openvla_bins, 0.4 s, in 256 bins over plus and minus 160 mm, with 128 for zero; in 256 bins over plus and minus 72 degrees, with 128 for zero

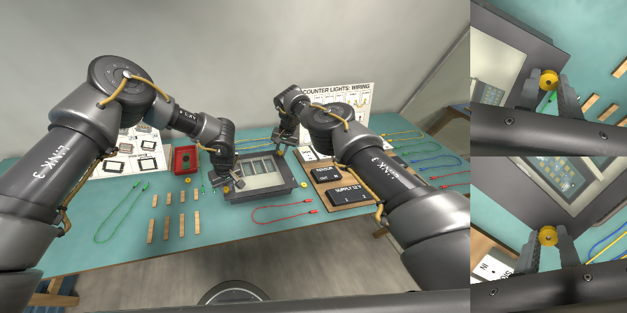R 218 -22 818, 0 67 74, -91 -30 27, 23. L -37 130 680, 0 67 74, -89 34 -30, 23. Base. Camera 1532, 0 -67 -74

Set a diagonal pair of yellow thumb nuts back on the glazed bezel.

128 128 128 128 128 128 89 128 128 128 128 128 128 89 128 128 128
